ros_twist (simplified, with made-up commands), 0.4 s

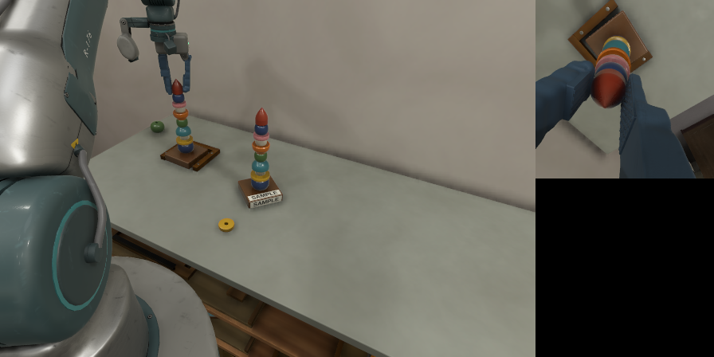R 650 367 1020, -1 0 -100, -56 83 1, 30. Base. Camera -17 -240 1352, 73 32 -60, 42 -90 4

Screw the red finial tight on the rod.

twist: {linear: {x: 0.027, y: 0.006, z: 0.000}, angular: {x: 0.00, y: -0.01, z: -2.07}}
gripper: {position: 0.020}
cmd_vel: {linear: {x: 0.000, y: 0.000}, angular: {z: 0.000}}
